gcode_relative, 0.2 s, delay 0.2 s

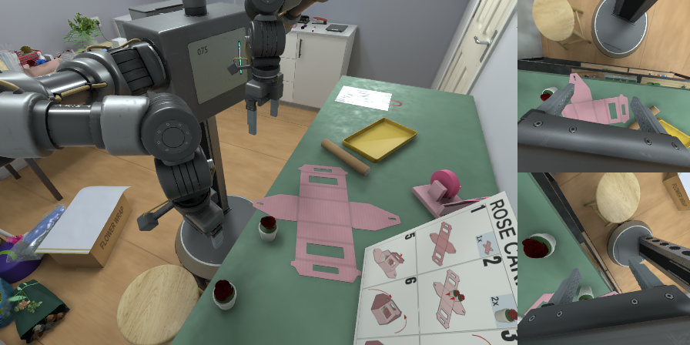R 405 -348 114, -17 11 -98, -99 -2 16, 86. L 325 -38 213, -3 -1 -100, -14 99 -1, 101. Base. Camera 726 -519 585, -49 56 -67, 76 65 -2

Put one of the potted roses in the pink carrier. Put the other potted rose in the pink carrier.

T1 G91 G1 X36.9 Y-12.2 Z-4.5 A-7.0 B-3.2 C0.3 S65.9
T2 G91 G1 X8.9 Y-10.4 Z-8.3 A-1.0 B1.7 C7.9 S97.0
